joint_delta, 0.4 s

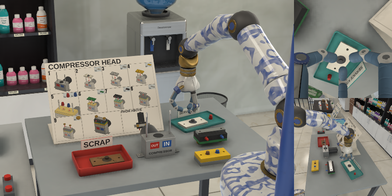R joints 11 51 8 71 -8 59 0, 633 -69 73, 0 -1 -100, 100 -4 0, 26, tips 0 -21 133, 19 11 133, -18 10 132. Torso joints 539. Base. Camera -753 1001 797, 79 -50 -36, -54 -84 1

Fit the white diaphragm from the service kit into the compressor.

R536541499432498522447501t500500500i500500500m500500500 B500500500
